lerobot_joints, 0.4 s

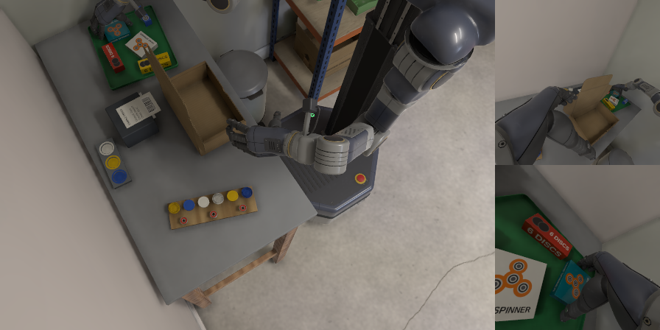R joints 40 47 20 34 12 -49 -63, 543 -600 821, -1 -17 -98, 100 -6 0, 95, tips 15 -8 124, 21 102 126, 4 102 126, -12 103 122, -28 102 104. L joints 0 15 12 119 57 -100 16, 399 59 1096, -21 -75 -62, -95 31 -4, 96, tips 15 12 123, 21 -106 124, 4 -106 125, -13 -107 122, -28 -104 102. Torso joints 664. Base. Camera 657 458 2026, -18 -31 -93, -85 53 -1
{"right_j1.pos": 39.5, "right_j2.pos": 47.0, "right_j3.pos": 20.2, "right_j4.pos": 33.7, "right_j5.pos": 12.3, "right_j6.pos": -49.4, "right_j7.pos": -62.8, "right_grip.pos": 99, "right_thumb_x.pos": 14.8, "right_thumb_y.pos": -8.3, "right_thumb_z.pos": 124.2, "right_index_x.pos": 21.1, "right_index_y.pos": 101.7, "right_index_z.pos": 125.5, "right_middle_x.pos": 4.0, "right_middle_y.pos": 101.6, "right_middle_z.pos": 125.5, "right_ring_x.pos": -12.5, "right_ring_y.pos": 102.6, "right_ring_z.pos": 121.7, "right_little_x.pos": -27.8, "right_little_y.pos": 101.6, "right_little_z.pos": 103.8, "left_j1.pos": 0.4, "left_j2.pos": 14.5, "left_j3.pos": 11.7, "left_j4.pos": 118.9, "left_j5.pos": 57.1, "left_j6.pos": -100.2, "left_j7.pos": 15.8, "left_grip.pos": 100, "left_thumb_x.pos": 15.0, "left_thumb_y.pos": 12.0, "left_thumb_z.pos": 123.1, "left_index_x.pos": 21.1, "left_index_y.pos": -105.6, "left_index_z.pos": 124.2, "left_middle_x.pos": 4.0, "left_middle_y.pos": -106.2, "left_middle_z.pos": 125.3, "left_ring_x.pos": -12.6, "left_ring_y.pos": -106.9, "left_ring_z.pos": 121.5, "left_little_x.pos": -28.1, "left_little_y.pos": -104.4, "left_little_z.pos": 102.2, "t1.pos": 664.3, "forward.pos": 0.0, "left.pos": 0.0, "turn_left.pos": 0.0}

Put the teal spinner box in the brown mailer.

{"right_j1.pos": 39.6, "right_j2.pos": 47.1, "right_j3.pos": 20.3, "right_j4.pos": 33.4, "right_j5.pos": 12.3, "right_j6.pos": -49.2, "right_j7.pos": -62.9, "right_grip.pos": 76, "right_thumb_x.pos": 14.9, "right_thumb_y.pos": 4.1, "right_thumb_z.pos": 124.3, "right_index_x.pos": 21.1, "right_index_y.pos": 90.1, "right_index_z.pos": 125.7, "right_middle_x.pos": 4.0, "right_middle_y.pos": 89.8, "right_middle_z.pos": 125.5, "right_ring_x.pos": -12.5, "right_ring_y.pos": 90.2, "right_ring_z.pos": 121.7, "right_little_x.pos": -27.8, "right_little_y.pos": 92.4, "right_little_z.pos": 107.9, "left_j1.pos": 0.4, "left_j2.pos": 14.5, "left_j3.pos": 11.7, "left_j4.pos": 118.9, "left_j5.pos": 57.1, "left_j6.pos": -100.2, "left_j7.pos": 15.8, "left_grip.pos": 100, "left_thumb_x.pos": 15.0, "left_thumb_y.pos": 11.9, "left_thumb_z.pos": 123.1, "left_index_x.pos": 21.1, "left_index_y.pos": -105.6, "left_index_z.pos": 124.2, "left_middle_x.pos": 4.0, "left_middle_y.pos": -106.2, "left_middle_z.pos": 125.3, "left_ring_x.pos": -12.6, "left_ring_y.pos": -106.9, "left_ring_z.pos": 121.5, "left_little_x.pos": -28.2, "left_little_y.pos": -104.4, "left_little_z.pos": 102.2, "t1.pos": 664.3, "forward.pos": 0.0, "left.pos": 0.0, "turn_left.pos": 0.0}
